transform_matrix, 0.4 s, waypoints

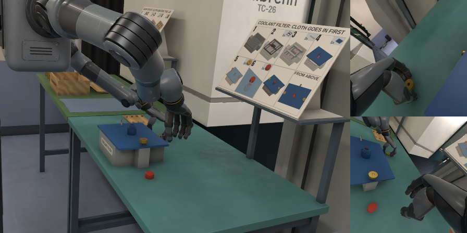R 458 -182 967, 0 -1 -100, 82 58 0, 36, tips 17 21 124, 26 72 124, 6 73 125, -15 73 121. L 595 214 817, 0 -1 -100, -94 33 -1, 42, tips 17 -17 124, 26 -76 125, 6 -76 125, -15 -76 121. Base. Camera -104 -1200 1366, 46 84 -28, 89 -45 10
right matrix: -0.577 0.817 0.000 0.458 0.817 0.577 -0.005 -0.182 -0.004 -0.003 -1.000 0.967; gripper: 0.036; thumb: 0.017 0.021 0.124; index: 0.026 0.072 0.124; middle: 0.006 0.073 0.125; ring: -0.015 0.073 0.121
left matrix: -0.335 -0.942 0.004 0.595 -0.942 0.335 -0.006 0.214 0.004 -0.005 -1.000 0.817; gripper: 0.042; thumb: 0.017 -0.017 0.124; index: 0.026 -0.076 0.125; middle: 0.006 -0.076 0.125; ring: -0.015 -0.076 0.121
base: 0.000 0.000 0.000

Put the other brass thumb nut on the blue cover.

right matrix: -0.579 0.815 0.004 0.458 0.815 0.579 0.000 -0.181 -0.002 0.004 -1.000 0.967; thumb: 0.017 0.020 0.124; ring: -0.015 0.072 0.121
left matrix: -0.335 -0.942 -0.002 0.595 -0.942 0.335 -0.002 0.214 0.002 0.001 -1.000 0.816; gripper: 0.030; thumb: 0.017 -0.023 0.124; index: 0.026 -0.069 0.125; middle: 0.006 -0.069 0.125; ring: -0.015 -0.070 0.121
base: 0.000 0.000 0.001
